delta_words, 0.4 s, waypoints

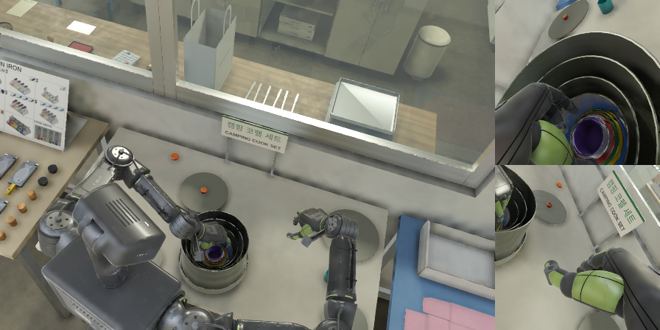R 295 1191 669, 1 100 0, -45 0 89, 14, tips 69 58 103, 18 96 126, 3 78 120, -12 60 112, -32 102 102. L 16 1349 683, 0 100 0, -92 0 -38, 44, tips 15 -6 124, 15 -88 125, 6 -44 74, -10 -40 66, -21 -39 59. Base. Camera 1441, 7 78 62, 100 -9 0

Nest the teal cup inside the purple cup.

R right 0 open 56t451429520i497509497m502466456r502479455l511436461 L open 1t500500500i500500500m500500500r500500499l500500500 B500500500
